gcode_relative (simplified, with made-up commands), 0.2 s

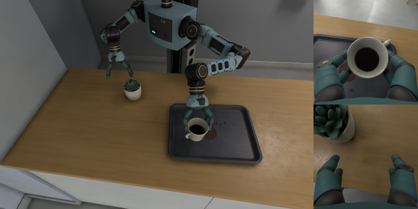R 501 42 72, 21 21 -95, 72 -69 1, 112, tips 18 -66 131, 19 66 131, -19 66 131, -19 -66 131. L 515 574 98, 48 48 -74, 71 -70 1, 73, tips 19 49 131, 19 -41 131, -19 -32 131, -19 40 131. Camera 890 745 716, -44 -47 -77, -69 73 -5

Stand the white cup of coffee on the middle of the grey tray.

T1 G91 G1 X-0.3 Y0.3 Z0.1 A0.0 B0.0 C0.0 S111.5
T2 G91 G1 X-33.2 Y8.8 Z-4.1 A-0.1 B0.2 C5.3 S58.8
